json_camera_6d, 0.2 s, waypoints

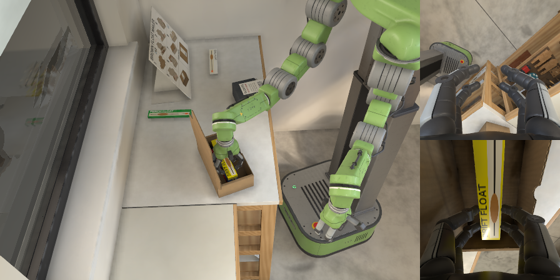R 69 100 1521, 8 64 77, 94 -31 15, 34, tips 18 -24 146, 18 26 146, -18 26 146, -18 -24 146. L 388 287 1263, 8 64 76, -72 56 -39, 37, tips 18 26 147, 18 -26 147, -18 -26 147, -18 26 147. Base. Camera 1302, -8 -64 -76
{"right": {"position": [0.069, 0.100, 1.521], "rotation": [-0.330, -0.708, 0.624, 0.940, -0.306, 0.150], "gripper": 0.034, "thumb": [0.018, -0.024, 0.146], "index": [0.018, 0.026, 0.146], "middle": [-0.018, 0.026, 0.146], "ring": [-0.018, -0.024, 0.146]}, "left": {"position": [0.388, 0.287, 1.263], "rotation": [0.684, 0.522, -0.509, -0.725, 0.565, -0.395], "gripper": 0.037, "thumb": [0.018, 0.026, 0.147], "index": [0.018, -0.026, 0.147], "middle": [-0.018, -0.026, 0.147], "ring": [-0.018, 0.026, 0.147]}, "base": [0.000, 0.000, 0.000]}

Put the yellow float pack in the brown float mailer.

{"right": {"position": [0.071, 0.116, 1.539], "rotation": [-0.326, -0.707, 0.628, 0.942, -0.297, 0.156], "gripper": 0.020, "thumb": [0.018, -0.015, 0.143], "index": [0.018, 0.011, 0.142], "middle": [-0.018, 0.012, 0.142], "ring": [-0.018, -0.011, 0.142]}, "left": {"position": [0.388, 0.286, 1.263], "rotation": [0.684, 0.521, -0.510, -0.725, 0.565, -0.395], "gripper": 0.037, "thumb": [0.018, 0.027, 0.147], "index": [0.018, -0.026, 0.147], "middle": [-0.018, -0.026, 0.147], "ring": [-0.018, 0.026, 0.147]}, "base": [0.000, 0.000, 0.000]}
